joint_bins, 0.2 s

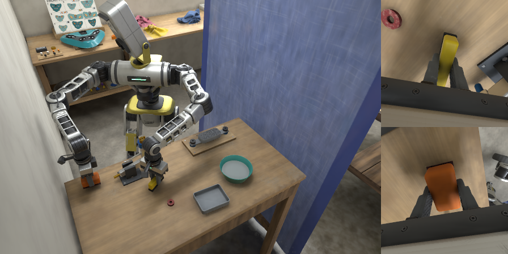R joints 88 24 -95 66 -89 83 106, 557 -146 866, 0 0 -100, -90 -44 0, 43. L joints 95 24 -108 71 -80 77 -161, 541 142 867, 0 0 -100, -43 -90 0, 19. Torso joints 366. Base. Camera 1286 344 1801, -77 -5 -64, -7 100 1

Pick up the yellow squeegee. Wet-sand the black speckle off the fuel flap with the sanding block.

143 137 133 147 135 143 137 77 147 133 128 139 139 139 138 1 126 128 128 128
